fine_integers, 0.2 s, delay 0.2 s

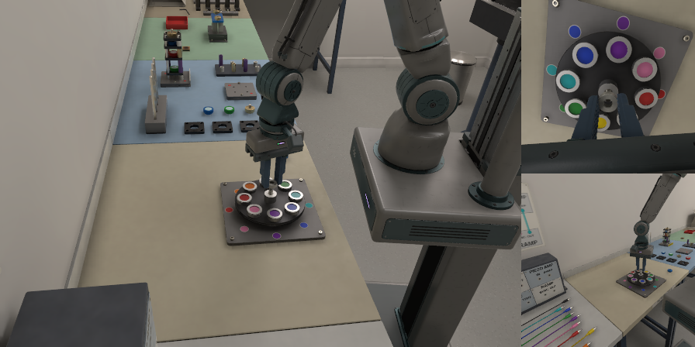R 386 125 937, 0 0 -100, 88 48 0, 21. Base. Camera 414 880 1490, 0 -81 -58, -100 -3 5
38550,12499,93680,16051,27003,27,2128,0,0,0

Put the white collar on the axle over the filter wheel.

38516,12443,91696,16035,27008,26,0,4,1,2
